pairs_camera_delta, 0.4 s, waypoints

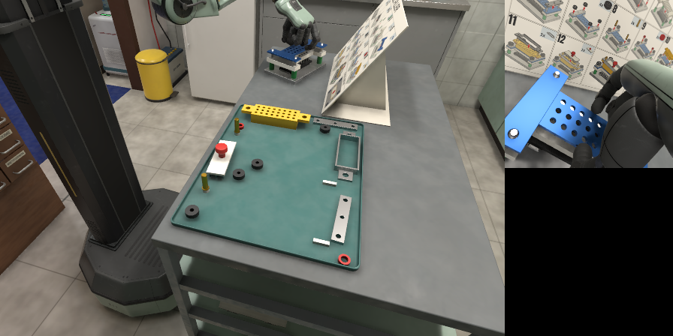R 161 -418 1068, 2 71 70, 74 46 -49, 29, tips 22 23 130, 23 89 131, 8 54 76, -14 52 67. Camera 1370, 1 -74 -68

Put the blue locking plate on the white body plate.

position x=+0 y=+14 z=+12 grip=-15 thumb thumb_x=+1 thumb_y=+20 thumb_z=-7 index index_x=+3 index_y=-19 index_z=-8 middle middle_x=+0 middle_y=+0 middle_z=+0 ring ring_x=+0 ring_y=+0 ring_z=+1
